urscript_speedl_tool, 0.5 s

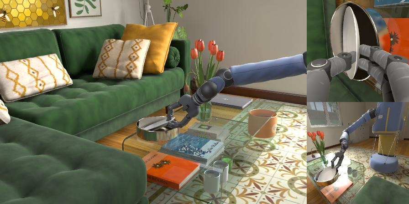R 78 540 1425, -60 69 40, 57 73 -38, 0, tips 0 -10 176, 15 10 178, -15 10 178. Camera 627, -1 30 95, 100 2 0

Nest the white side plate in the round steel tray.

speedl(in_tool([0.001, 0.003, 0.002, -0.12, 0.00, 0.00]), a=5)
rq_move(254)
set_thumb([0.000, 0.000, 0.000])
set_index([0.000, 0.000, 0.000])
set_middle([0.000, 0.000, 0.000])
